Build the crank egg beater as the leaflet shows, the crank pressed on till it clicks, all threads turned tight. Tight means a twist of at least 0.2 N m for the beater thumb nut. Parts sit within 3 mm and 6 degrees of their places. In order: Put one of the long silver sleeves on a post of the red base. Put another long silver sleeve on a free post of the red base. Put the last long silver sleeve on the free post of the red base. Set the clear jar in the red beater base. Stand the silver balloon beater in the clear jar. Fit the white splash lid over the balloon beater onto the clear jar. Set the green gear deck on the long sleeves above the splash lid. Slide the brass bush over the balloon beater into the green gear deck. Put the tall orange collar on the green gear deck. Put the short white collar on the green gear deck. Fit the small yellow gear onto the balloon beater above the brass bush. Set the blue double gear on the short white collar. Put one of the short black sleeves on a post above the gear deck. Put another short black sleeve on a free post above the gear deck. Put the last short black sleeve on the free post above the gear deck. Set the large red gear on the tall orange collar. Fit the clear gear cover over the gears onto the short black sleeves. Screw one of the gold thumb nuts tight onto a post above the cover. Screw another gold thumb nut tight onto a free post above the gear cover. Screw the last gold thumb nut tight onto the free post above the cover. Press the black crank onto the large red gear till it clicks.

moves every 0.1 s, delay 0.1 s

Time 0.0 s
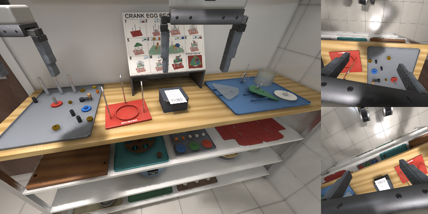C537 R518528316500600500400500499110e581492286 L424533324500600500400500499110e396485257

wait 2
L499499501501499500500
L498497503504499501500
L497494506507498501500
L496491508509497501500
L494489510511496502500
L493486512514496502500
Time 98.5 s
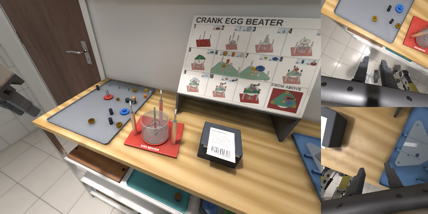C537 R599570291496599517598500520044e630541223 L424551310505594534599500485027e373527247

R550508478500506499500e491507461
R550507478500506499500e491497464
R550507478499506499500e491492468
R550507478500506499500e490494473
R550507478500506499500e491501479
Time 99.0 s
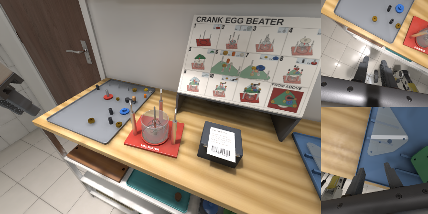C537 R626574279498599517600500509044e625545203 L424550310505594534599500485027e373528247

R549508478500506500500
R549508479500505500500
R549507478500505499500e497501494
R549507478500506499500e499501498
R549507478500506499500e501500502
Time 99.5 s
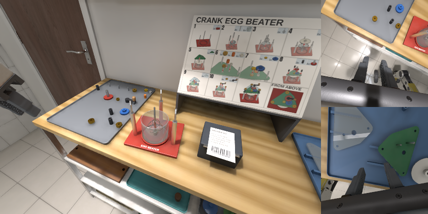C537 R652578267500599517600500499044e621545196 L424551310505594534599500485027e373527247

R549507478500506500500e503497505
R549508479500506500500e505496509
R549508479500506499500e507496513
R548507479500506499500
R546509480500505499500
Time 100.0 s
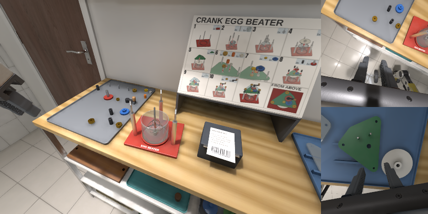C537 R679582254501598517599501487044e623544199 L424551310505594534599500485027e373528247

R541511483500505499500
R526514490
R511515497
R503510501
hold
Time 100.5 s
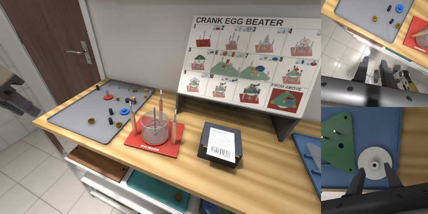C537 R693589248503598517598500482044e626541208 L424551310505594534599500485027e373528247

hold
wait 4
R500500501
hold
hold
hold
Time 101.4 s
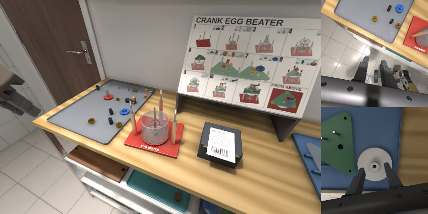C537 R693589248503598517598500482044e627541208 L424551310505594534599500485027e373527247

R498507500
R497514499499501500500
R498519499e498509498
R499521499
R500519499
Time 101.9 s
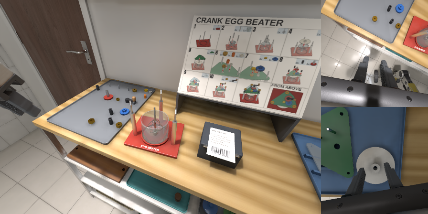C537 R692596248503599516598500481044e626543207 L424551310505594534599500485027e373527247

R500515499
R500508500
hold
hold
R500500500500500500460
R500500500500500500460
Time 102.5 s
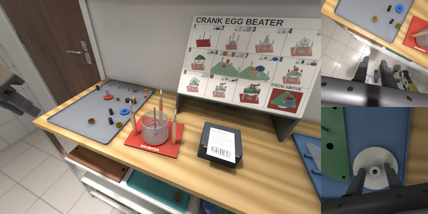C537 R692601248503599516598500481044e626545207 L424551310505594534599500485027e373528247

R500500500500500500461
hold
hold
hold
R499490500
R496479501
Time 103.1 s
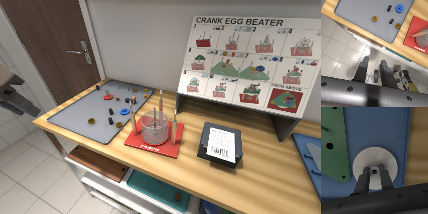C537 R692601248503599516598500481022e626545207 L424551310505594534599500485027e373527247

R484473502
R471471504e490502476
R459472506e487505472
R453475507e486504473
R450477507e487503477
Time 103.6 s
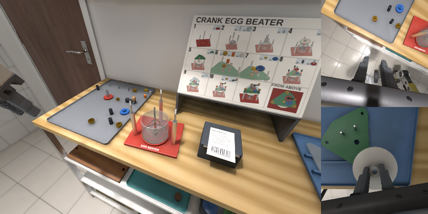C537 R678586250504599516598499481022e622544198 L424551310505594533599500485027e373527247

R449478508
R449479509e490493482
R449479509500501501500e491490484
R449481511e493484487
R449483512e495486491
